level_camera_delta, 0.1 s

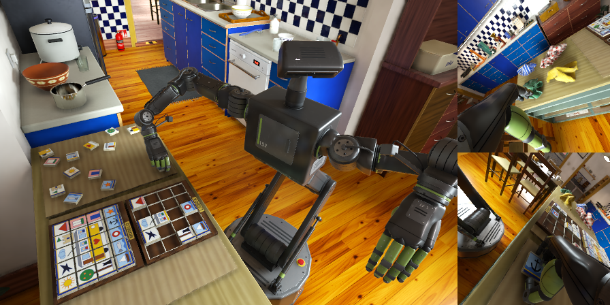R -251 803 892, 0 100 0, 57 0 -82, 33, tips 15 14 109, 15 80 109, 6 44 74, -10 40 66, -21 39 60. L 346 502 322, 0 100 0, 68 0 73, 96, tips 15 12 123, 21 -106 124, 4 -106 125, -13 -107 122, -28 -104 102. Base. Camera 813, 3 62 78, 100 -4 0

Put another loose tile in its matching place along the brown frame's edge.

R500500500500500500496t501504497i501495498m500500500r500500500l500500500 L500500500
